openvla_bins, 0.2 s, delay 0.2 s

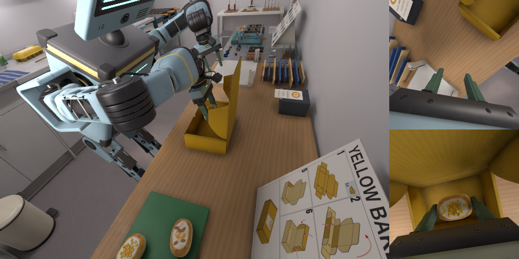R 66 -73 704, 41 76 51, -32 64 -70, 76. L 96 -304 849, 40 67 63, -91 37 19, 50. Base. Camera 533, -9 -74 -67

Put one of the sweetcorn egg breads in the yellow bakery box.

130 125 131 128 128 128 176 128 128 128 128 128 128 115 128 128 128
